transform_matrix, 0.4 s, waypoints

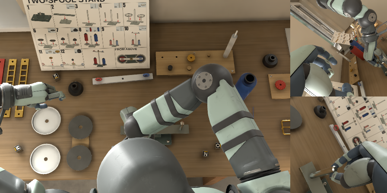R 375 87 870, 0 0 -100, 94 34 0, 0, tips 8 33 103, 15 47 105, 6 38 58, -9 33 52. L 383 278 1073, 9 -41 -91, -19 89 -42, 28, tips 13 -11 90, 13 -67 91, 5 -36 62, -8 -34 55. Base. Camera 77 30 1935, 35 0 -94, -3 -100 -1
right matrix: -0.338 0.941 0.003 0.375 0.941 0.338 -0.003 0.087 -0.004 0.002 -1.000 0.870; gripper: 0.000; thumb: 0.008 0.033 0.103; index: 0.015 0.047 0.105; middle: 0.006 0.038 0.058; ring: -0.009 0.033 0.052
left matrix: -0.977 -0.192 0.088 0.383 -0.211 0.886 -0.413 0.278 0.001 -0.422 -0.907 1.073; gripper: 0.028; thumb: 0.013 -0.011 0.090; index: 0.013 -0.067 0.091; middle: 0.005 -0.036 0.062; ring: -0.008 -0.034 0.055
base: 0.000 0.000 0.000

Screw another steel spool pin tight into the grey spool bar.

right matrix: -0.338 0.941 0.001 0.373 0.941 0.338 0.000 0.089 0.000 0.001 -1.000 0.871; gripper: 0.008; thumb: 0.014 0.025 0.104; index: 0.013 0.054 0.105; middle: 0.006 0.038 0.057; ring: -0.009 0.034 0.052
left matrix: -0.977 -0.192 0.088 0.383 -0.212 0.886 -0.413 0.279 0.001 -0.422 -0.907 1.073; index: 0.013 -0.068 0.091; middle: 0.005 -0.037 0.062; ring: -0.008 -0.034 0.054
